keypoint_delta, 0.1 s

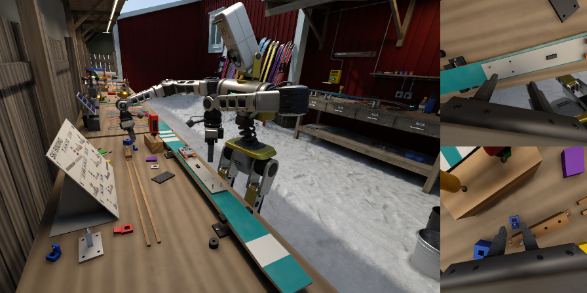R -495 444 1206, 21 98 4, 21 0 -98, 31. L -18 339 781, 0 100 0, 1 0 100, 65. Base. Camera 515, 2 36 93, 100 -6 0

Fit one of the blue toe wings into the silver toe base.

R499522498499501500499501500 L500500500
